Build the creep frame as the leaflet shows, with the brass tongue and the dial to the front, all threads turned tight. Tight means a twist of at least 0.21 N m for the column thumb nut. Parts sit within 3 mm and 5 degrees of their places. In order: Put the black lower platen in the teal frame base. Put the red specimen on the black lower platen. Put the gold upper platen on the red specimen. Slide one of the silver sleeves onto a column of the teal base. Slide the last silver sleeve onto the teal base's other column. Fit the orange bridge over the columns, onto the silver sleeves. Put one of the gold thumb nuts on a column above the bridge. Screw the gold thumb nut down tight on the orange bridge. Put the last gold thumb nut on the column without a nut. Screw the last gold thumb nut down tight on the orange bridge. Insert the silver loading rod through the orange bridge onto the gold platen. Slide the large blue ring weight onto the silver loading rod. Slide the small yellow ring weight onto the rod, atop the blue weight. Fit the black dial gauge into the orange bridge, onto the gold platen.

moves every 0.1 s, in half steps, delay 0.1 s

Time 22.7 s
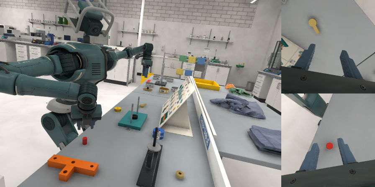C517 R450596412483587547594499535042e385539373 L515561563500600500477500597056e477524624

R498522499
R498546499
R498558499499500502500
R498558499
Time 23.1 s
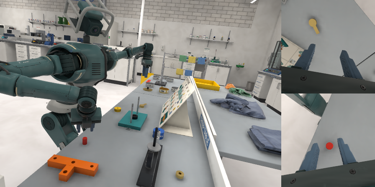C517 R449601412483587547594499535042e386539372 L515561563500600500477500597056e477524624

R500550500
R500538500
R500520500
hold
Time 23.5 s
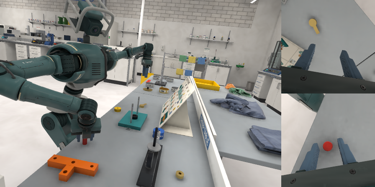C517 R449612412482587547593500536042e390538371 L516561563500600500477500597056e477524624

hold
R500500500500500500472
hold
hold
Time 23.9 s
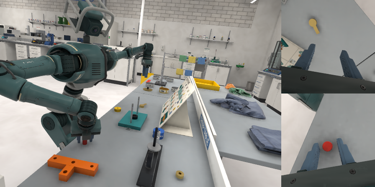C517 R449612412482587547593500535034e390538371 L516561563500600500477500597056e477524624

hold
hold
hold
R500496500
R504472505500498500500
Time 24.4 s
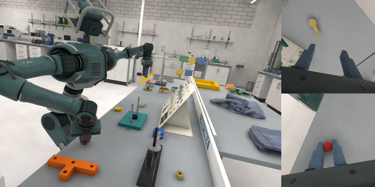C517 R449612412482587547593500535019e390538371 L516561563500600500477500597056e477524624

R509444512500496500500
R523426532500490500500 L500500500
R539420553500484500500
R551424567500478500500
